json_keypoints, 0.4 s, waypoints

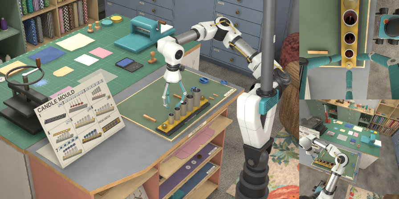R 440 118 1009, 0 1 -100, -88 47 0, 40, tips 0 -26 199, 23 12 199, -23 13 199. Base. Camera -684 1620 2275, 54 -64 -55, -76 -65 1
{"arm": {"points": [440.1, 117.4, 1128.9, 466.5, 104.4, 1008.8, 413.8, 132.3, 1009.0], "thumb": [0.0, -26.2, 199.2], "index": [23.0, 12.4, 198.9], "middle": [-22.6, 13.3, 199.3]}, "base": [0.0, 0.0, 0.000]}

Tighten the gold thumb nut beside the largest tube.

{"arm": {"points": [442.7, -0.9, 1142.3, 471.4, -1.3, 1022.1, 412.6, -0.4, 1022.5], "thumb": [0.0, -25.7, 199.2], "index": [23.1, 13.4, 198.9], "middle": [-22.2, 13.9, 199.3]}}
